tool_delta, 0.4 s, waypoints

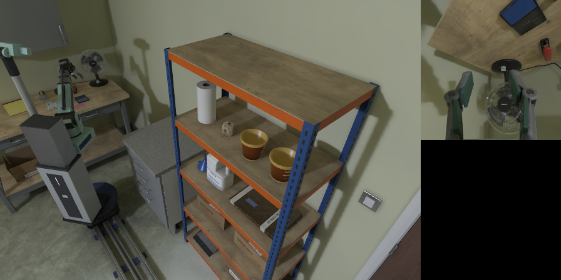R -1232 1089 2328, 7 84 54, -100 4 8, 53. Base. Camera 1386, 0 62 79, 100 0 0

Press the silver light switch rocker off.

R580430353484511481500
